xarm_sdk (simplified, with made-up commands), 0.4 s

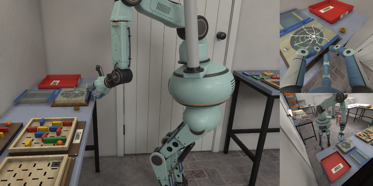R 401 281 41, 85 -20 -49, -44 -78 -43, 18, tips 0 -17 147, 15 8 146, -14 9 146. Base. Camera -327 1221 457, 41 -85 -34, -90 -44 2
arm.set_servo_cartesian([401.3, 280.7, 40.7, -138.7, -48.9, -63.1])
arm.set_gripper_position(106)
arm.move_thumb(0.0, -17.2, 146.7)
arm.move_index(14.6, 8.1, 146.4)
arm.move_middle(-14.3, 8.5, 146.4)
base.move(0.0, 0.0, 0.0)

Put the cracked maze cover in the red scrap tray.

arm.set_servo_cartesian([413.7, 288.1, 39.0, -138.7, -48.8, -62.9])
arm.move_thumb(0.0, -16.9, 146.5)
arm.move_index(14.9, 8.2, 146.5)
arm.move_middle(-14.5, 8.8, 146.5)
base.move(-0.1, 0.1, 0.0)
